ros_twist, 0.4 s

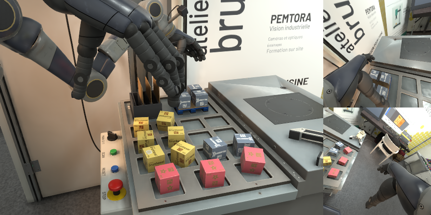R 398 -24 1040, 0 0 -100, 100 0 0, 96, tips 15 -12 123, 21 106 124, 4 106 125, -13 107 122, -28 104 102. L 525 567 896, 30 -23 -93, -61 -79 0, 96, tips 13 26 115, 21 -119 116, 4 -120 117, -13 -120 114, -28 -117 93. Base. Camera 458 -308 1157, -5 89 -44, 100 4 -2

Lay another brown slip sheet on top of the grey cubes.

right_twist: {linear: {x: 0.000, y: 0.000, z: 0.000}, angular: {x: 0.00, y: 0.00, z: 0.00}}
right_gripper: {position: 0.096}
right_thumb: {thumb_x: 0.000, thumb_y: 0.000, thumb_z: 0.000}
right_index: {index_x: 0.000, index_y: 0.000, index_z: 0.000}
right_middle: {middle_x: 0.000, middle_y: 0.000, middle_z: 0.000}
right_ring: {ring_x: 0.000, ring_y: 0.000, ring_z: 0.000}
right_little: {little_x: 0.000, little_y: 0.000, little_z: 0.000}
left_twist: {linear: {x: -0.138, y: -0.009, z: 0.000}, angular: {x: -0.26, y: -0.57, z: 0.88}}
left_gripper: {position: 0.096}
left_thumb: {thumb_x: 0.000, thumb_y: 0.000, thumb_z: 0.000}
left_index: {index_x: 0.000, index_y: 0.000, index_z: 0.000}
left_middle: {middle_x: 0.000, middle_y: 0.000, middle_z: 0.000}
left_ring: {ring_x: 0.000, ring_y: 0.000, ring_z: 0.000}
left_little: {little_x: 0.000, little_y: 0.000, little_z: 0.000}
cmd_vel: {linear: {x: 0.000, y: 0.000}, angular: {z: 0.000}}
